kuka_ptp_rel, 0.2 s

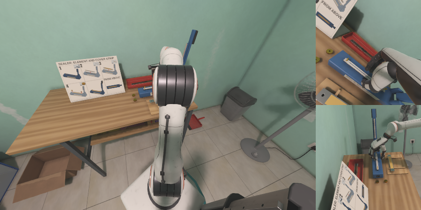R joints 46 13 91 8 50 -51, 561 -409 98, 0 -3 -100, 94 -34 1, 38, tips 21 34 177, 29 91 178, 5 95 178, -13 49 91, -29 50 83. Torso joints 344. Base. Camera 2 98 566, 53 -49 -69, -68 -73 0

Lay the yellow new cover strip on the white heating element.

PTP_REL {A1 1.33, A2 -6.74, A3 7.31, A4 0.55, A5 -0.88, A6 0.77}
GRIP(39.3)
SET_thumb({thumb_x 0.1, thumb_y 0.9, thumb_z 0.0})
SET_index({index_x 0.3, index_y 1.9, index_z 0.1})
